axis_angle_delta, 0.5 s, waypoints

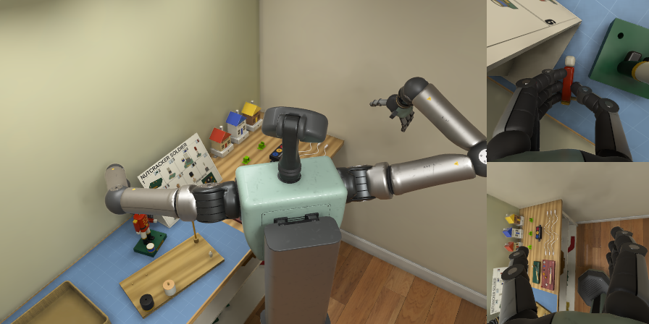R 402 -481 543, 63 -12 -77, -58 -73 -36, 126, tips 0 -75 145, 23 74 147, 0 74 147, -23 74 147. L 497 547 50, 6 -24 -97, -96 25 -12, 10, tips 0 13 144, 23 -11 146, 0 -15 147, -23 -15 146. Base. Camera -765 225 1366, 77 -9 -64, -14 -99 -4

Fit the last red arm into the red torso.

right position: -0.1 0.0 0.0; rotation: 0.97 -0.26 0.06 0.1
left position: -1.2 2.0 6.6; rotation: -0.07 -0.76 -0.64 7.9; gripper: 0.0; thumb: 0.0 -1.6 -0.7; index: 0.0 0.5 -0.2; middle: 0.0 1.1 -0.5; ring: 0.0 0.8 -0.3
base: 0.0 0.0 0.0
